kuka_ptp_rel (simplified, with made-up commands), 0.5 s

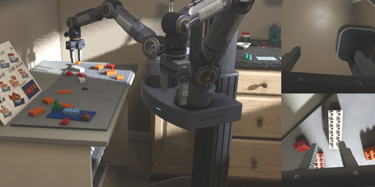R joints 58 45 -7 46 -4 71 2, 327 -735 84, 0 0 -100, -90 -45 0, 43. L joints -16 -9 -35 110 -25 72 -12, 301 389 242, 0 0 -100, 0 -100 0, 110. Torso joints 503. Base. Camera 834 1307 632, -39 -85 -34, -91 41 1

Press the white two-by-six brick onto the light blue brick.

R: PTP_REL {A1 1.95, A2 4.13, A3 -0.21, A4 -6.33, A5 0.78, A6 1.88, A7 0.10}
